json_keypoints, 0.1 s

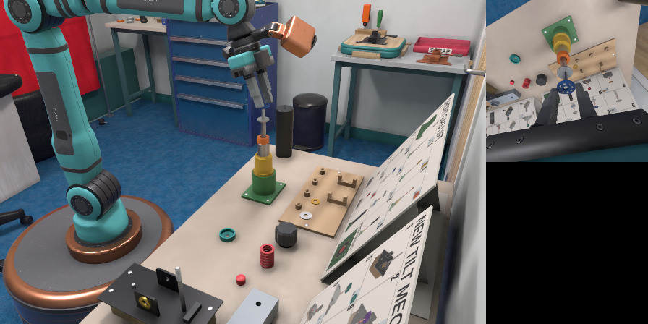R 653 -86 268, 32 -17 -93, 47 88 0, 29. Camera 781 -970 606, -18 85 -50, 98 19 -3
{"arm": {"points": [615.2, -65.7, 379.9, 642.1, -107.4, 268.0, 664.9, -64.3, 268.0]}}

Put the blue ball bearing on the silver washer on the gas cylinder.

{"arm": {"points": [615.4, -65.2, 372.2, 648.8, -94.8, 260.3, 658.8, -75.9, 260.3]}}
